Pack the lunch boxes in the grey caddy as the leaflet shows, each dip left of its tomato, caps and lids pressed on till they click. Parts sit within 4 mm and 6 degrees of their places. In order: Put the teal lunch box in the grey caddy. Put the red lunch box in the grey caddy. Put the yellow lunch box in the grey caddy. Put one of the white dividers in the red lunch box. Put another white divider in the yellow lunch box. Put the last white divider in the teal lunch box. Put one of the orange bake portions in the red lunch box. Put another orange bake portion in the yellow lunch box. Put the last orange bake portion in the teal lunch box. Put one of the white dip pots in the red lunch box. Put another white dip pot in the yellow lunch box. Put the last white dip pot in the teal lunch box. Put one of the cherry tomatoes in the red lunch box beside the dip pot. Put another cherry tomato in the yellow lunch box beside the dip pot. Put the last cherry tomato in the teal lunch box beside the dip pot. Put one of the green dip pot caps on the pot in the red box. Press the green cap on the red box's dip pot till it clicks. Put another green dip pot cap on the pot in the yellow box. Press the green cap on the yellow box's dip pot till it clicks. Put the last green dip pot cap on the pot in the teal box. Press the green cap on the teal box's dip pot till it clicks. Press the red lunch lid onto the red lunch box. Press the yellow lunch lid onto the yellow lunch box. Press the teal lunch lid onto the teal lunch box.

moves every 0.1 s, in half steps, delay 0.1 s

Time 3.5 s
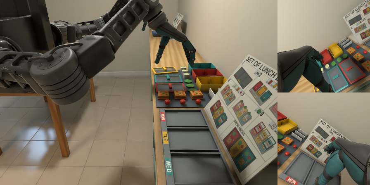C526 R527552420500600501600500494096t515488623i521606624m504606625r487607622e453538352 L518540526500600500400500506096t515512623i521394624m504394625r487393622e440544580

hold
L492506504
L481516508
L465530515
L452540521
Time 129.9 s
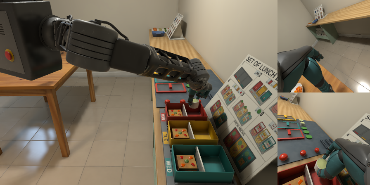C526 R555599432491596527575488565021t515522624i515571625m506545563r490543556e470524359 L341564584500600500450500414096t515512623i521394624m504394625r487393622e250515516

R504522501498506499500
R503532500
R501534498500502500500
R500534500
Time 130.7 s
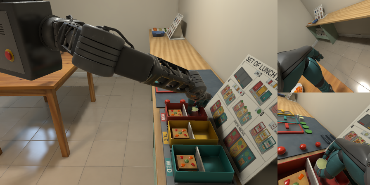C526 R555611432493596527577489562021t515522624i515571625m506545563r490543556e473528361 L341564584500600500450500414096t515512623i521394624m504394625r487393622e250515516

hold
R500500500
hold
Rt500506499i500494499
Rt500502500i500498500
Rt500499500i500501500
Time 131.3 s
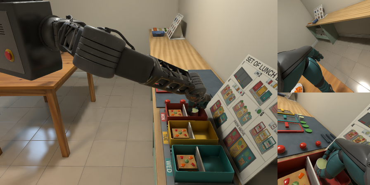C526 R555612432493596527577489562021t515522624i515571625m506545563r490543556e474528361 L341564584500600500450500414096t515512623i521394624m504394625r487393622e250515516

R500498500t500497500i500503500
R500496500t500496500i500504500
R500484500
R499470502m500499504r500499503
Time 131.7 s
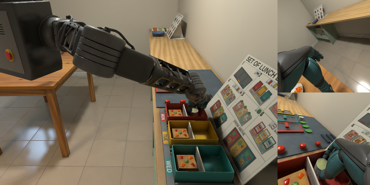C526 R555611432493596527577489562026t515519625i515575625m506545563r490543556e474528361 L341564584500600500450500414096t515512623i521394624m504394625r487393622e250515516

R501454511m500500506r500498506
R504446527499502502500m500500506r500497507
R510456557497502503500m500500506r500499506
R513474585497504503500m500499505r500500504
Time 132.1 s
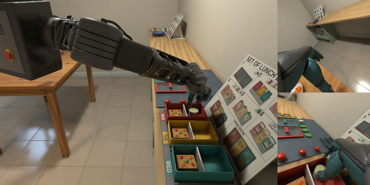C526 R555602435493596526578489562028t515517625i515576626m506544569r490541561e474522361 L341564584500600500450500414096t515512623i521394624m504394625r487393622e250515516

R514490604499504504500r500500503
R514498607499504504500m500500502
R514502607499504504500
R514502607497504503500
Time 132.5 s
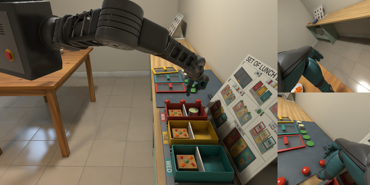C526 R559599456490596525580493560028t515517625i515576626m506543574r490540566e487515372 L341564584500600500450500414096t515512623i521394624m504394625r487393622e250515516

R514500607497506503500
R517498606497506503500
R517500606497506503500
R517500606497506503500
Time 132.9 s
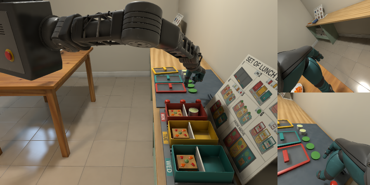C526 R562599479488596524582496558028t515517625i515576626m506544574r490540566e500519385 L341564584500600500450500414096t515512623i521394624m504394625r487393622e250515517

R515498605499506504500
R514498607499504504500
R514500607496504505500
R515500608497506503500
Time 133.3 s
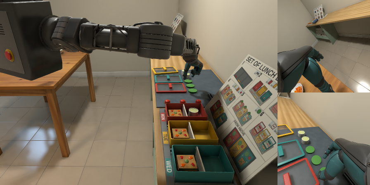C526 R565599502485596523584500555028t515517625i515576626m506544574r490540566e509533399 L341564584500600500450500414096t515512623i521394624m504394625r487393622e250515517

R515498608497506503500e520550599
R515500605497504503500e517536609
R517498606497504503500
R514500607497504503500
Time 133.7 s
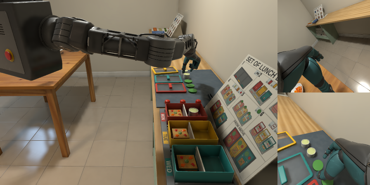C526 R568599525482596521585505552028t515517625i515576626m506544574r490540566e514544421 L341564584500600500450500414096t515512623i521394624m504394625r487393622e250515517

R512504605499504502500
R513508601497504500500
R513514588497504500500
R510518573499504502500
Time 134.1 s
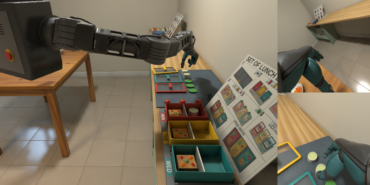C526 R571600547479596520587509549028t515517625i515576626m506544574r490540566e512549448 L341564584500600500450500414096t515512623i521394624m504394625r487393622e250515517

R508524548
R504524527
R504516511
hold
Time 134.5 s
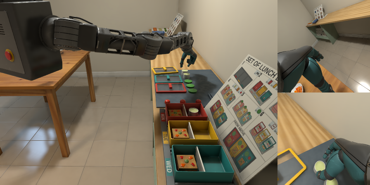C526 R573604559478596519587510548028t515517625i515576626m506544574r490540566e507549465 L341564584500600500450500414096t515512623i521394624m504394625r487393622e250515517

hold
hold
R500512500t500497500i500503500
R500520500
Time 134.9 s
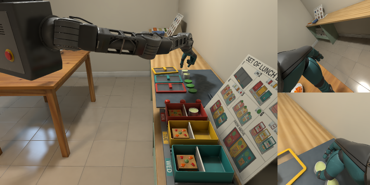C526 R573605559479596520587510548028t515517625i515576626m506544574r490540566e506549466 L341564584500600500450500414096t515512623i521394624m504394625r487393622e250515516

R498526499
R500528500
R500524500
R500518500
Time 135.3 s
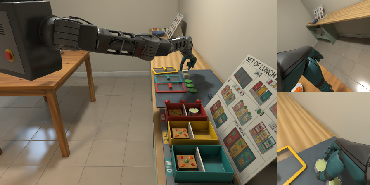C526 R573610559479596519587510548032t515514625i515579625m506544574r490540566e505551468 L341564584500600500450500414096t515512623i521394624m504394625r487393622e250515516

hold
R500504500
hold
hold
hold
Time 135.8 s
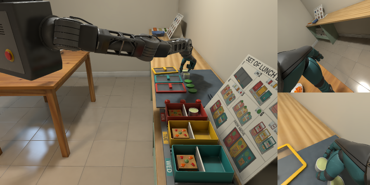C526 R573613559479596520587510548032t515514625i515579625m506544574r490540566e504552469 L341564584500600500450500414096t515512623i521394624m504394625r487393622e250515516

hold
Rt500506500i500495500
hold
Rt500506500i500495500
Rt500505500i500495500
Rt500504500i500494500
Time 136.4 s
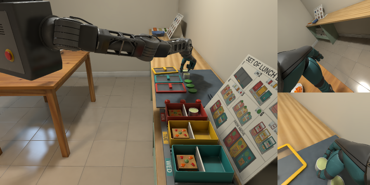C526 R573613559479596520587510548024t515520625i515574626m506544574r490540566e504552469 L341564584500600500450500414096t515512623i521394624m504394625r487393622e250515516

Rt500500499i500499500
Rt500505499i500495499m500500499r500500499
Rt500509498i501491498m500500497r500500497
R500492500
R500474500t501509498i501491498m500500497r500500497
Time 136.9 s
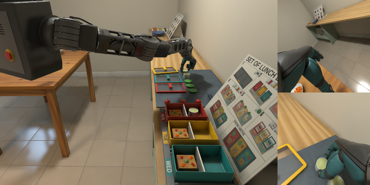C526 R573613559479596520587510548021t515522624i515572625m506544573r490540565e504552469 L341564584500600500450500414096t515512623i521394624m504394625r487393622e250515516

R501452498500502500500m500500497r500500497
R502436494499506502500m500500497r500500497
R499436476499512502500m500500497r500500497e528474450
R494452441500516500500
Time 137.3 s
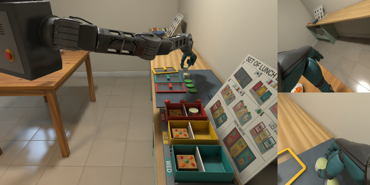C526 R573604558479596520588510546020t515522624i515571625m506544569r490540561e507549465 L341564584500600500450500414096t515512623i521394624m504394625r487393622e250515516

R489474409500518500500m500500497r500501497
R486488396500520500500
R485496395500522500500m500500497
R486500393500524503500m500501498r500501499
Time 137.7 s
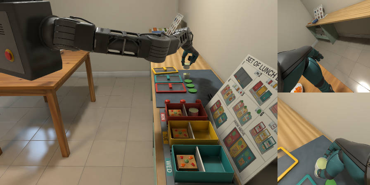C526 R571596542483596522594509533020t515522624i515571625m506544565r490541557e514547442 L341564584500600500449500414096t515512623i521394624m504394625r487393622e250515516

R486500391500524503500
R486500391499526502500
R486500393499526502500t500508499m500500499r499501499
R486500393500526500500
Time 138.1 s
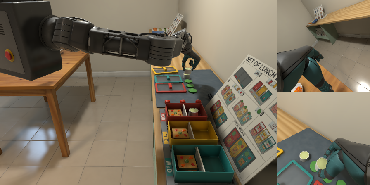C526 R568596519487596525598510515021t515522624i515571625m506545563r490542556e514542419 L341564584500600500450500414096t515512623i521394624m504394625r487393622e250515516

R487500392500526500500
R486500391499526502500
R486500393500528503500
R486500393500528503500
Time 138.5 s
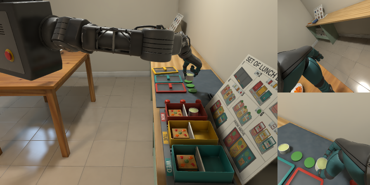C526 R565596495492596527599510495021t515522624i515571625m506545563r489543556e509533400 L341564584500600500450500414096t515512623i521394624m504394625r487393622e250515516

R486500393499528502500e464456437
R486500393499528502500e460458442
R486500393500526500500
R486502391499526502500
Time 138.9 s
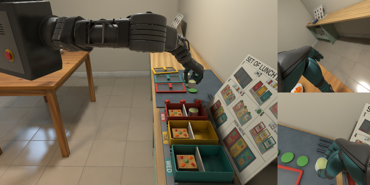C526 R562596473497596529596511474021t515522624i515571625m506545563r489543556e501522386 L341564584500600500450500414096t515512623i521394624m504394625r487393622e250515516

R486500393499528502500
R486500393499528502500
R486498393500526500500
R486500393500524500500
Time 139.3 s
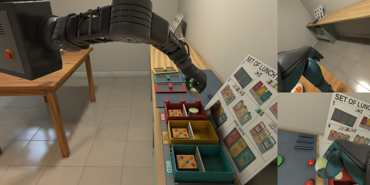C526 R559596449503596528589511455021t515522624i515571625m506545563r489543556e490512376 L341564584500600500450500414096t515512623i521394624m504394625r487393622e250515516

R486500393497524500500e445470466
R486500393497526500500
R486500393499524502500
R488500395500522500500
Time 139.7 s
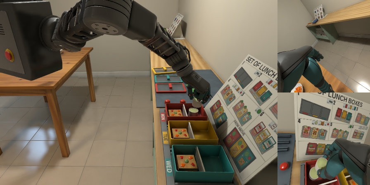C526 R556596426508596527579510439021t515522624i515571625m506545563r489543556e478505368 L341564584500600500450500414096t515512623i521394624m504394625r487393622e250515516

R488500400500520500500
R488502413499518502500
R491506431499514502500
R495514455498510499500
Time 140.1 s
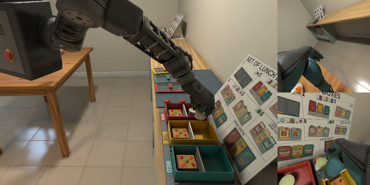C526 R553597405512596526569511428021t515522624i515571625m506545563r489543556e468499365 L341564584500600500450500414096t515512623i521394624m504394625r487393622e250515516

R498518477498506499500
R499512492
hold
R500498500500500500500
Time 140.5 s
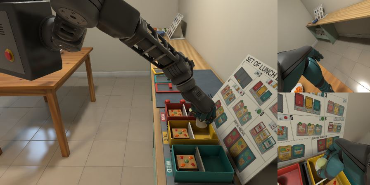C526 R552600398513596524565510425021t515522624i515571625m506545563r489543556e467499364 L341564584500600500450500414096t515512623i521394624m504394625r487393622e250515516

hold
R500504500
R503516500
R503526500
R502532501503500500500
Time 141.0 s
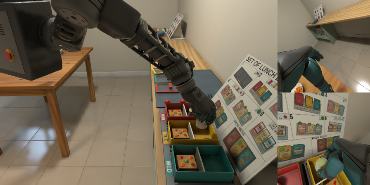C526 R552601398513596524565510425021t515522624i515571625m506545563r489543556e468500364 L341564584500600500450500414096t515512623i521394624m504394625r487393622e250515516

R499534502
R500536500
R500532500
R500524500
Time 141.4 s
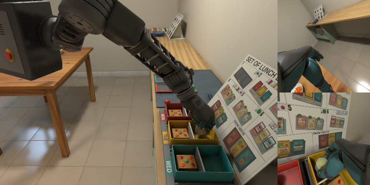C526 R553608398513596526565511425021t515522624i515571625m506545563r489543556e471503364 L341564584500600500450500414096t515512623i521394624m504394625r487393622e250515516

R499516502
R500508500
hold
hold
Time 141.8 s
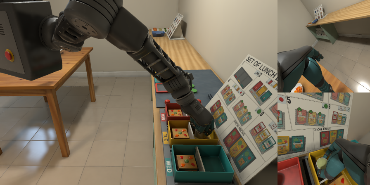C526 R553612398513596526565511425021t515522624i515571625m506545563r489543556e473505365 L341564584500600500450500414096t515512623i521394624m504394625r487393622e250515516

hold
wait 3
R499502502
hold
hold
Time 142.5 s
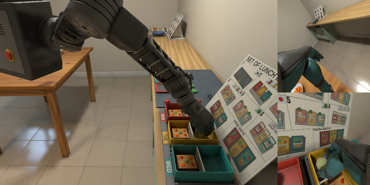C526 R553612398513596525565511425021t515522624i515571625m506545563r489543556e473505365 L341564584500600500450500414096t515512623i521394624m504394625r487393622e250515516

Ri501494499
R497500500t500503500i500497500
Rt500499500i500501500
R500498500t500497500i500502500
R500484500t500496500i500503500e489498494
R500466503
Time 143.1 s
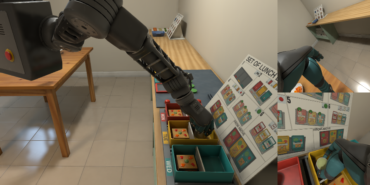C526 R552612398513596525565511425024t515520624i515573625m506545563r489543556e473505365 L341564584500600500450500414096t515512623i521394624m504394625r487393622e250515516

R501450511i500502500m500499502r500499502
R504444529m500499506r500499505
R509454562i500501500m500499507
R512474593i500501500m500500506r501499506
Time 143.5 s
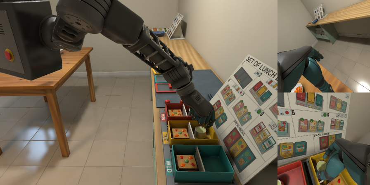C526 R553602401513596525565511425027t515517624i515575625m506544565r489542558e469502364 L341564584500600500450500414096t515512623i521394624m504394625r487393622e250515516

R514490609m500500505r501499505
R515496612500498500500m500500504r500499504
R516498611
R514500609r500500501
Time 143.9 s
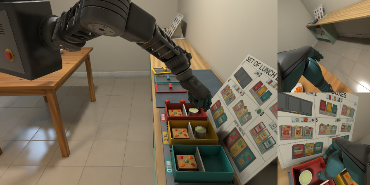C526 R555599423513596525565511425028t515517624i515576625m506543573r490541564e481507369 L341564584500600500450500414096t515512623i521394624m504394625r487393622e250515516

R513500611m500500501r500500501
R515500612501498498500
R516500611
R514500609
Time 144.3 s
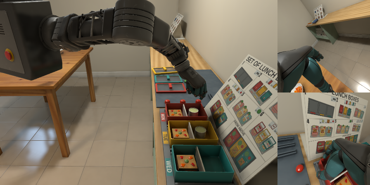C526 R559599447513596526566511426028t515517624i515576625m506543574r490541566e495516379 L341564584500600500450500414096t515512623i521394624m504394625r487393622e250515516

R513500611
R515500612
R515498612500498500500
R514498609
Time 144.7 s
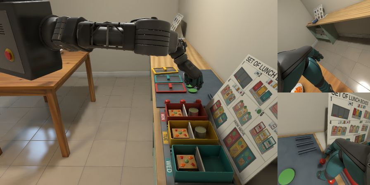C526 R562599471512596526566511426028t515517624i515576625m506543574r490541566e507529395 L341564584500600500450500414096t515512623i521394624m504394625r487393622e250515517

R514500609
R513500611500498497500
R513500611e515536599
R513498611e508528604
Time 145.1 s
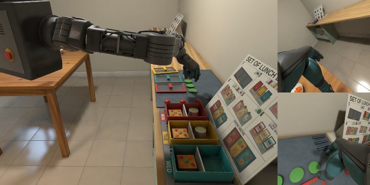C526 R565598495512596526567511427028t515517624i515576625m506543574r490541566e514541415 L341564584500600500450500414096t515512623i521394624m504394625r487393622e250515517

R516498611e500526608
R514500609e493518613
R514502609501498498500
R514506607
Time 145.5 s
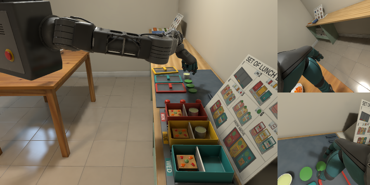C526 R568598518512596526567511427028t515517624i515576625m506543574r490541566e514546439 L341564584500600500450500414096t515512623i521394624m504394625r487393622e250515517

R511514594
R509518577
R507524552
R504526529
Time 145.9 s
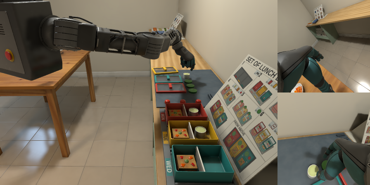C526 R571601539511596526568512428028t515517624i515576625m506543574r490541566e508548463 L341564584500600500450500414096t515512623i521394624m504394625r487393622e250515516

R503518513
hold
hold
hold
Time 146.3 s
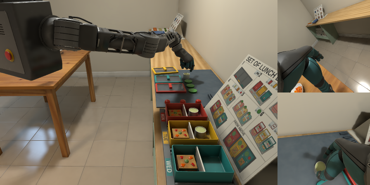C526 R572604543512596526568511428028t515517624i515576625m506543574r490541566e505549469 L341564584500600500450500414096t515512623i521394624m504394625r487393622e250515516

hold
hold
R500510500499498502500t500497500i500503500
R501520498
R500528500
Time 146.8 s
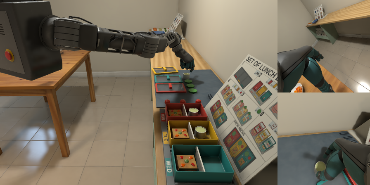C526 R572606543511596526569511428030t515516624i515578625m506543574r490541566e505549469 L341564584500600500450500414096t515512623i521394624m504394625r487393622e250515516

R500532500
R499528502
R498522499
R501512498
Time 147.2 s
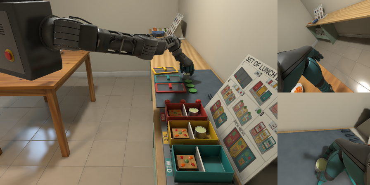C526 R572612543511596526569511428032t515514624i515579625m506543574r490541566e504551470 L341564584500600500450500414096t515512623i521394624m504394625r487393622e250515516

hold
hold
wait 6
Rt500506500i500495500
hold
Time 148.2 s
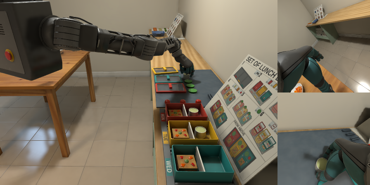C526 R572613543511596526569511428032t515514624i515579625m506543574r490541566e503552470 L341564584500600500450500414096t515512623i521394624m504394625r487393622e250515516

Ri500495500
Rt500504500i500495500
Rt500504500i500495500
Rt500500499i500499500
